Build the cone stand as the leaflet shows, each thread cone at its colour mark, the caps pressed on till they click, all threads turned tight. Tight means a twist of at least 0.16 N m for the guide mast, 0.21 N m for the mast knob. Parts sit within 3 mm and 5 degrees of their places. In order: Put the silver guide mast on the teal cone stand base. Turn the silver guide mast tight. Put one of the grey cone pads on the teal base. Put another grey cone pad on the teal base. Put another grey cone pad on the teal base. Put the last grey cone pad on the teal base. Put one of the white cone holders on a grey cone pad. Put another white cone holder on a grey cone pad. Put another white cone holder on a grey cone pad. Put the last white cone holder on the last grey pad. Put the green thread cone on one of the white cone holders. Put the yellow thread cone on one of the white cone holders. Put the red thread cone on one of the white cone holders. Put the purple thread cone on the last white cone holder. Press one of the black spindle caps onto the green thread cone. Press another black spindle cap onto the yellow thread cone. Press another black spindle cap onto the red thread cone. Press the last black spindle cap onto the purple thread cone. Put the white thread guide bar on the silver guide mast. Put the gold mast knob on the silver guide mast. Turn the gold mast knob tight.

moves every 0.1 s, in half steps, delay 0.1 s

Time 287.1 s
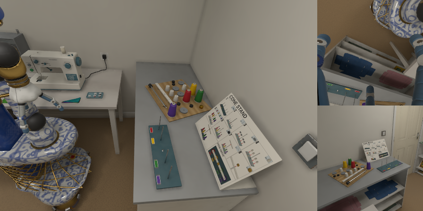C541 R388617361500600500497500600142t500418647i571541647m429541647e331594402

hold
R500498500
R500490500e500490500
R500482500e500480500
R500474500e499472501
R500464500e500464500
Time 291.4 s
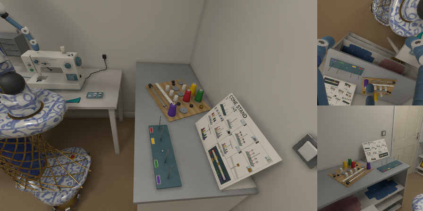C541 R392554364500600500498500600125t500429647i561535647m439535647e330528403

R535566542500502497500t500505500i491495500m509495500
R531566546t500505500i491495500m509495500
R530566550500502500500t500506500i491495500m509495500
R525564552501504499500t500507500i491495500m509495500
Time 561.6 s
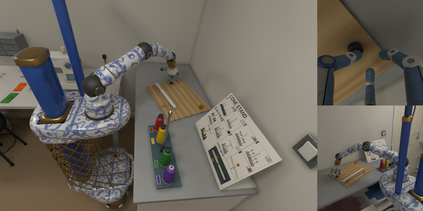C541 R549673543525592528562462569037t500474646i523514647m477513646e487582467

R474504472t500493503
R477504472
R480504475t500493502
R487506485
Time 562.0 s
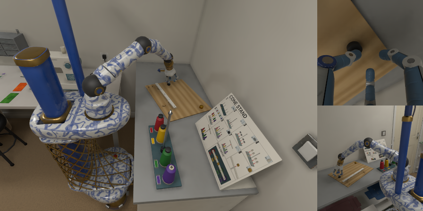C541 R544673537525593528562462569037t500473647i523514647m477513646e485574464

hold
hold
hold
hold
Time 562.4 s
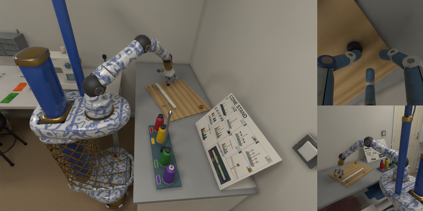C541 R543673537525593528562462569037t500474646i523514647m477513646e484574464

hold
Rt500492502
R500498497499500501500t500491502i501500500m499501500
R500484497494500506500
R499478499486500512500
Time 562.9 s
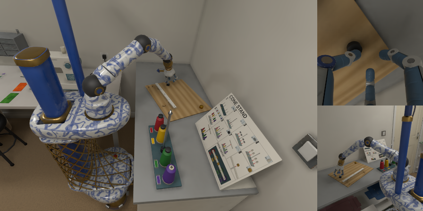C541 R543672536524593527562464569041t500469647i523514647m477514646e485574463

R499482499479500519500t500502500
R496492496475500523500t500506499
R494498492474500525500
R490502488476500519500t500504499
